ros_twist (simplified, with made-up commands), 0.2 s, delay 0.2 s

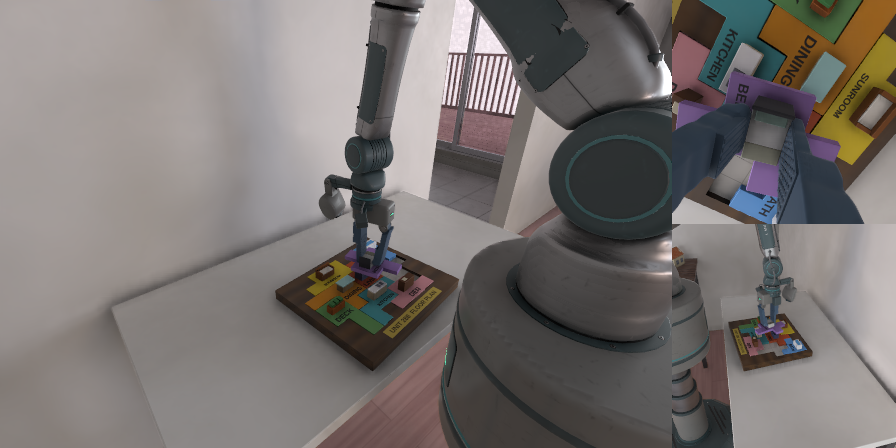R 411 -174 879, 0 1 -100, 100 0 0, 27. Base. Camera 141 442 1331, 43 -77 -48, -87 -49 0

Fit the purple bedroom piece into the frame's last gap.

twist: {linear: {x: -0.046, y: -0.114, z: -0.018}, angular: {x: 0.01, y: -0.02, z: -0.33}}
gripper: {position: 0.000}
cmd_vel: {linear: {x: 0.000, y: 0.000}, angular: {z: 0.00}}
